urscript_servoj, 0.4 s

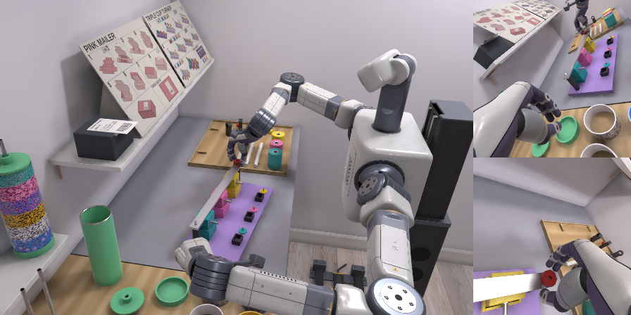R joints 98 39 -95 120 62 -106 121, 508 -169 126, 4 2 -100, 73 -68 1, 37, tips 14 21 124, 24 72 125, 7 73 125, -10 41 62, -22 39 55. L joints 37 87 -30 90 138 -68 -66, 490 424 172, 17 -29 -94, -47 81 -34, 5, tips 15 -37 124, 24 -57 125, 6 -56 126, -10 -40 66, -22 -39 60. Torso joints 578. Base. Camera 290 1060 861, 15 -85 -50, -98 -18 1
servoj([1.7143, 0.6861, -1.6634, 2.1018, 1.0882, -1.8417, 2.1104]) # right
rq_move(157) # right
set_thumb([0.014, 0.021, 0.124]) # right
set_index([0.024, 0.072, 0.125]) # right
set_middle([0.007, 0.073, 0.125]) # right
set_ring([-0.010, 0.041, 0.062]) # right
set_little([-0.022, 0.039, 0.055]) # right
servoj([0.6412, 1.5143, -0.5296, 1.5734, 2.4017, -1.1824, -1.1494]) # left
rq_move(243) # left
set_thumb([0.015, -0.037, 0.124]) # left
set_index([0.024, -0.057, 0.125]) # left
set_middle([0.006, -0.056, 0.126]) # left
set_ring([-0.010, -0.040, 0.066]) # left
set_little([-0.022, -0.039, 0.060]) # left
set_torso([0.578])
set_base([0.000, 0.000, 0.0000])

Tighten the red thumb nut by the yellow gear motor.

servoj([1.7206, 0.8137, -1.6629, 2.1888, 1.0082, -1.6215, 1.7730]) # right
rq_move(162) # right
set_thumb([0.015, 0.022, 0.124]) # right
set_ring([-0.010, 0.040, 0.066]) # right
set_little([-0.021, 0.039, 0.058]) # right
servoj([0.6423, 1.5133, -0.5291, 1.5723, 2.4006, -1.1840, -1.1484]) # left
set_middle([0.006, -0.056, 0.125]) # left
set_ring([-0.010, -0.041, 0.066]) # left
set_little([-0.021, -0.039, 0.060]) # left
set_base([0.000, 0.000, 0.0002])
